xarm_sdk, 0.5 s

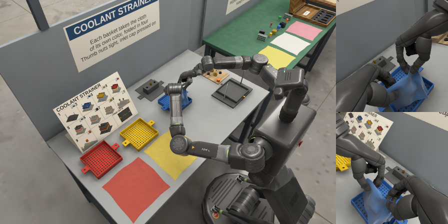R 624 -31 138, -5 29 -95, 94 35 5, 0, tips 17 42 122, 24 57 126, 7 56 125, -10 43 56, -22 42 51. L 622 44 128, -6 -29 -95, -94 35 -5, 3, tips 15 -38 125, 24 -57 126, 7 -54 126, -10 -40 64, -21 -40 58. Base. Camera -73 859 1188, 45 -48 -75, -73 -68 0
right.set_servo_cartesian([624.0, -30.9, 137.7, 176.8, -17.1, 111.2])
right.set_gripper_position(0)
right.move_thumb(17.0, 42.2, 122.4)
right.move_index(24.0, 56.5, 125.7)
right.move_middle(6.6, 56.2, 124.5)
right.move_ring(-10.0, 42.7, 55.8)
right.move_little(-21.8, 41.7, 50.9)
left.set_servo_cartesian([621.9, 44.1, 127.8, -177.1, -17.0, -111.3])
left.set_gripper_position(24)
left.move_thumb(15.4, -37.8, 124.9)
left.move_index(23.7, -56.6, 125.6)
left.move_middle(6.9, -54.4, 126.0)
left.move_ring(-9.7, -40.0, 64.2)
left.move_little(-21.2, -39.6, 58.4)
base.move(0.0, 0.0, 0.0)

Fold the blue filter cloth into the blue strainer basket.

right.set_servo_cartesian([636.3, -31.0, 116.2, 176.8, -17.1, 111.2])
right.move_thumb(24.0, 87.8, 89.0)
right.move_index(17.5, 28.5, 110.2)
right.move_middle(3.9, 31.3, 108.5)
right.move_ring(-10.1, 43.0, 55.8)
right.move_little(-21.4, 41.7, 51.0)
left.set_servo_cartesian([633.1, 44.0, 106.6, -177.0, -17.0, -111.3])
left.set_gripper_position(0)
left.move_thumb(15.3, -40.3, 124.3)
left.move_index(22.9, -55.5, 124.9)
left.move_middle(6.7, -52.6, 125.2)
left.move_ring(-9.8, -40.0, 64.1)
left.move_little(-20.9, -39.6, 58.6)
base.move(0.1, 0.0, 0.0)
